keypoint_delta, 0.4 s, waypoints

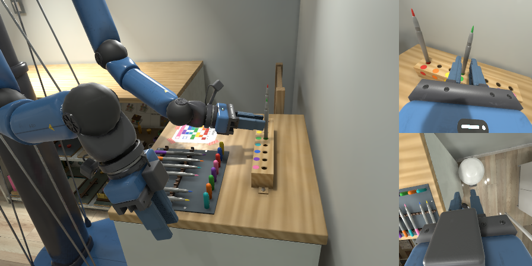R -89 361 351, 33 94 -7, -22 0 -97, 24. L 136 374 722, 98 22 -2, -2 1 -100, 22. Base. Camera 1273, -4 48 88, 100 9 0

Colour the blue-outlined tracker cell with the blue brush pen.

R500500500 L456460496476562495479560495 B500500500
